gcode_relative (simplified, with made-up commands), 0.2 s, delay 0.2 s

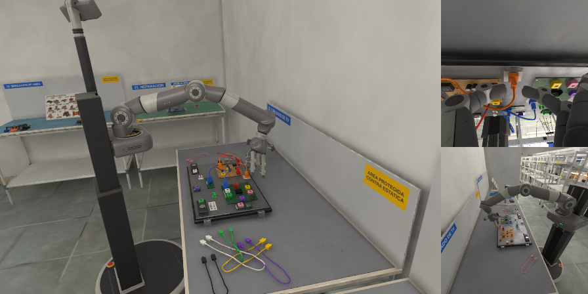R 594 -337 90, -41 3 -91, -29 -95 10, 25, tips 0 -26 158, 30 122 159, 0 23 160, -30 124 157. Base. Camera -149 -1444 739, 43 83 -36, 87 -48 -6

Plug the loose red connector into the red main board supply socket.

G91 G1 X24.8 Y24.9 Z16.8 A-1.0 B-4.8 C2.4 S25.2
